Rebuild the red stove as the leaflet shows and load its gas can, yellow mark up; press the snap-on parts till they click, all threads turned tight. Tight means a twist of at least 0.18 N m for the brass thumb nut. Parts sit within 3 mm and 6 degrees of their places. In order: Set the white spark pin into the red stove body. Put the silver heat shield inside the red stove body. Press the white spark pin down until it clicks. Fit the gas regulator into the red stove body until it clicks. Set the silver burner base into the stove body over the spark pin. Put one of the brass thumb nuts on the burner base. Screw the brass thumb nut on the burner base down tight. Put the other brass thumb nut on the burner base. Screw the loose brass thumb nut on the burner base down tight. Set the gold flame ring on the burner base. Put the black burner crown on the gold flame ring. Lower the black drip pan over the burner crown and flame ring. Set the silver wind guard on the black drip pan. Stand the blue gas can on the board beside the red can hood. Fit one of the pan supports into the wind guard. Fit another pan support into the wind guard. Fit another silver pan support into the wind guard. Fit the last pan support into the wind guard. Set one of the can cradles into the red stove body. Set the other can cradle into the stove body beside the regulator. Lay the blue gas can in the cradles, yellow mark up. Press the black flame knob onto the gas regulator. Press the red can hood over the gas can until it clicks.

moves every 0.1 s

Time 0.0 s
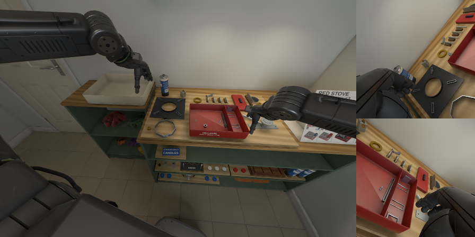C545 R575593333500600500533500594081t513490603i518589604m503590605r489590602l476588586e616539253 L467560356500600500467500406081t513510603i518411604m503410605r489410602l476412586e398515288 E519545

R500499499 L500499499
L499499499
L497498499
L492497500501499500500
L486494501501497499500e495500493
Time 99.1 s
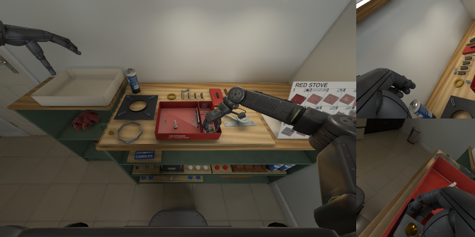C548 R542623339507599485400506496029t515515605i528557605m508557605r491536547l482535543e604566289 L410542347516595526449531419081t513510603i518411604m503410605r489410602l476412586e374536251 E500548

hold
hold
hold
R500500499499499498500
R500502499498500498500e494497506
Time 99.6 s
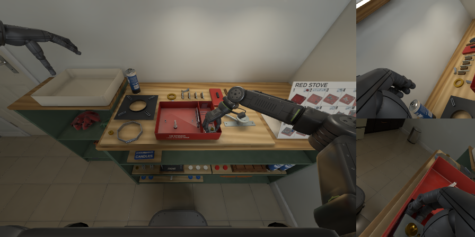C548 R541623339507599485400507496029t515515605i528557605m508557605r491536547l482535543e604566289 L410542347516595526449531419081t513510603i518411604m503410605r489410602l476412586e374537251 E500548

R500505499
R499506499
R500509499
R500512498
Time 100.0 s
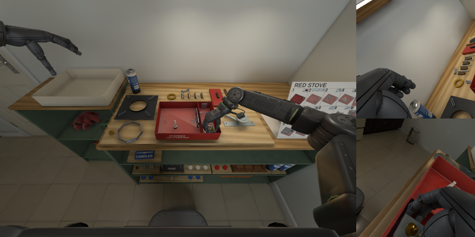C548 R541623340506599484400505497029t515515605i527557605m509557604r491536547l482535543e603566291 L410542347516595526449531420081t513510603i518411604m503410605r489410602l476412586e374537252 E500548

R500514498
R501516498498499497500
R501517498
hold
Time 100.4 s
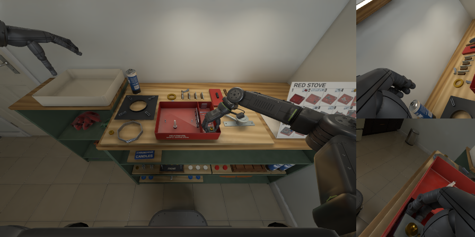C548 R541624341504599484400504497029t515515605i528556605m509557604r491536547l482535543e603567292 L410542348516595526449531420081t513510603i518411604m503410605r489410602l476412586e374537253 E500548

hold
R501513498
R501509498
R501506498
R500503498
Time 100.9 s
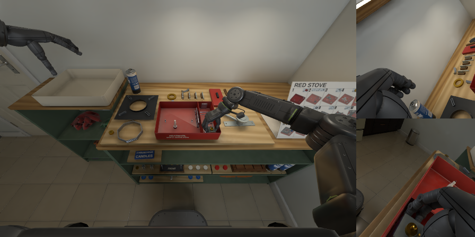C548 R541623340505598483400505497029t515515605i528556605m509557604r491536547l482535543e603566291 L410542348516595526449531419081t513510603i518411604m503410605r489410602l476412586e374536252 E500548

R500500498
R500497498
R500497498
R500497498
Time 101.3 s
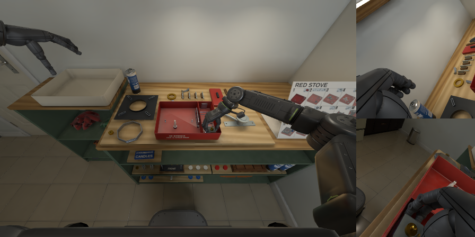C548 R541623339507598483400506497029t515515605i528557605m508557605r491536547l482535543e603566290 L410542347516595526449530419081t513510603i518411604m503410605r489410602l476412586e374536251 E500548

hold
hold
R500497498
R500496498
hold
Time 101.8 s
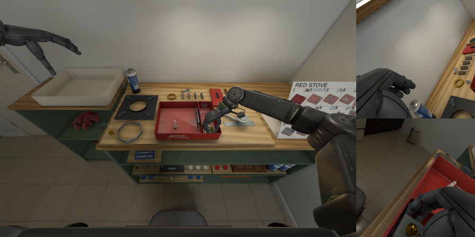C548 R541623339507598483400506497029t515515605i528557605m508557605r491536547l482535543e603566290 L410542347516595526449531419081t513510603i518411604m503410605r489410602l476412586e374536251 E500548

hold
hold
R500497498
R500496498
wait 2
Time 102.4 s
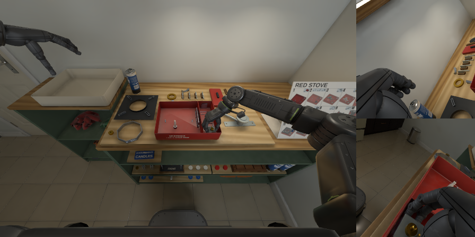C548 R541622339507598483400507497029t515515605i528557605m508557605r491536547l482535543e603565290 L410542347516595526449531419081t513510603i518411604m503410605r489410602l476412586e374537251 E500548

hold
R501499499
R501501499
R500502498
R500502498
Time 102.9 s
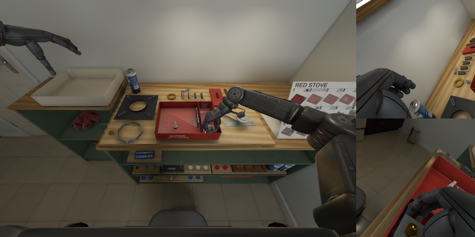C548 R541623339507598483400507497029t514515605i527557605m508557605r491536547l482535543e603566290 L410542347516595526449531419081t513510603i518411604m503410605r489410602l476412586e374537251 E500548

hold
hold
R500501499t504545480i490481493m496481492
Rt501516497i496494499m498493498
Rt500499500i501500500m501500500
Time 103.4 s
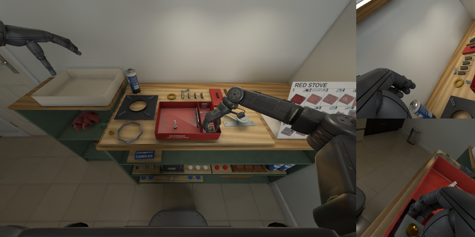C548 R541623339506598483400506496030t514515605i523558605m506557605r491536547l482535543e603566290 L410542347516595526449531419081t513510603i518411604m503410605r489410602l476412586e374537251 E500548

R500501500500500498500t501498500i504500500m501501500
Ri503502500m501502500
Rt500500499i502502499m501504500
Rt500498499i500506500m500508501r500500501l500500501
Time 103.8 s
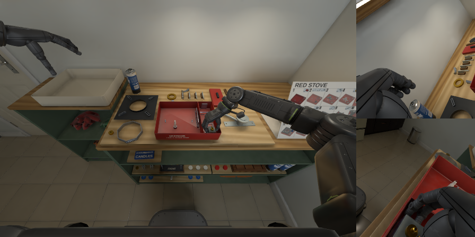C548 R541623339507598483400507496034t515511605i528559605m508557604r491536547l482535542e603566290 L410542347516595526449531419081t513510603i518411604m503410605r489410602l476412586e374537251 E500548

Rt499497499i497508500m500514501r500500503l501497503
Rt498499500i495506501m498516501r500498505l500499503
Rt498501500m497517500r500499503l501498505
Rt499503500i495500500m497517500r500498505
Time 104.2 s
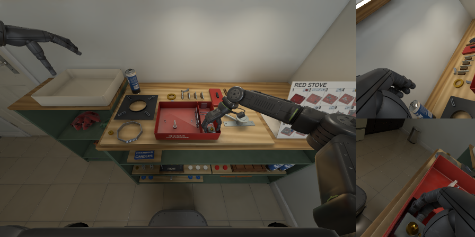C548 R542623339507598483400507496042t513510604i524566605m507562604r491535551l482534546e602566290 L410542347516595526449531419081t513510603i518411604m503410605r489410602l476412586e374537251 E500548

Rm497517501l500499503
Rm496517501
Rm496518501r500500502l500500501
Rm496518500l501500501
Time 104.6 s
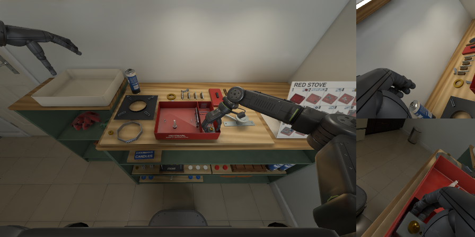C548 R542623339507598483400507496041t513512604i520566605m505564605r491534555l482533549e602566291 L410542347516595526449531419081t513510603i518411604m503410605r489410602l476412586e373536252 E500548

Rm496519500
Rm497519500
R496500500t500503500i500499500m500504501
R497498499t500509500i499496500m500498500r500500499l500500499
R498495499t501516498i499492499m500494498r500500497l500500498
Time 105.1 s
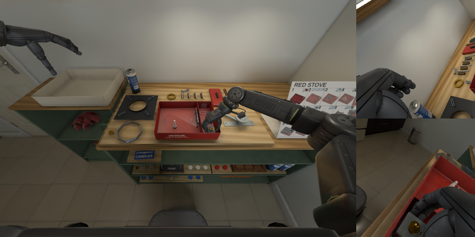C548 R542623339507598483400507496037t513514604i520565605m505563605r491534555l482533550e603566290 L410542347516595526449530419081t513510603i518411604m503410605r489410602l476412586e373536252 E500548

R499491498t500499500i500500501m500502500r501500500l500500501
R499487498i500502500m500504500r500500501l500500501
R499484498t499495500m500505501
R499484498i500501500m500503501
